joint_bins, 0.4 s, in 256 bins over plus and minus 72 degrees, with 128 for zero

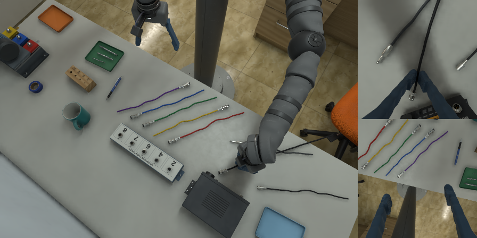R joints 103 46 -86 127 -113 117 -137, 385 -158 271, 0 0 -100, 0 -100 0, 124. L joints 78 16 -85 38 -127 95 -64, 716 212 36, 3 -1 -100, 85 53 2, 4. Camera 869 40 897, -32 -11 -94, -18 98 -5

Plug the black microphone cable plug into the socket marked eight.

128 128 128 128 128 128 128 255 141 134 128 142 125 145 128 0
